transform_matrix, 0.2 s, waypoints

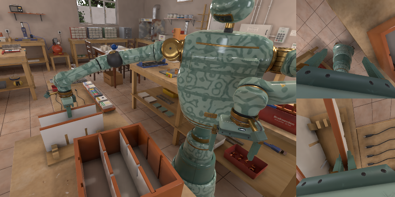R 275 -748 117, 1 -2 -100, -61 -79 1, 12. L 413 45 241, 0 0 -100, 1 -100 0, 110. Base. Camera 866 -113 616, -86 -25 -45, -30 95 4
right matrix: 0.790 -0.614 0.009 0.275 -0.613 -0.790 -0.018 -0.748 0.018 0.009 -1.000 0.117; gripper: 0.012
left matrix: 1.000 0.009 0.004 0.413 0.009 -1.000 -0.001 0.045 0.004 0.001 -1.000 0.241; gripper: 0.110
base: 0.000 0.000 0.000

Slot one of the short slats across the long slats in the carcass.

right matrix: 0.789 -0.614 0.009 0.275 -0.613 -0.789 -0.020 -0.748 0.019 0.011 -1.000 0.117; gripper: 0.000
